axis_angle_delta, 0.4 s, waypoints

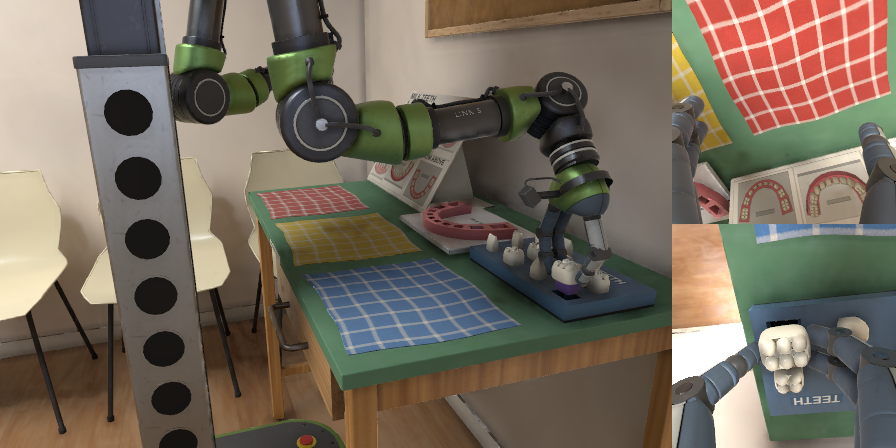R 461 -334 847, 0 0 -100, 2 100 0, 34, tips 0 -26 145, 12 26 147, -12 25 145. L 299 399 940, 0 0 -100, 42 91 0, 126, tips 0 75 145, 12 -74 147, -12 -74 147. Base. Camera -52 -913 1147, 26 92 -30, 96 -28 -4

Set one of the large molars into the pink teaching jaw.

right position: 0.1 0.2 2.7; rotation: -0.02 0.24 0.97 0.2; gripper: 1.9; thumb: 0.0 1.7 -0.5; index: 0.0 -2.2 -0.7; middle: 0.0 -0.8 -0.2
left position: 0.0 0.0 0.0; rotation: 0.17 -0.98 -0.06 0.1
base: 0.0 0.0 0.0
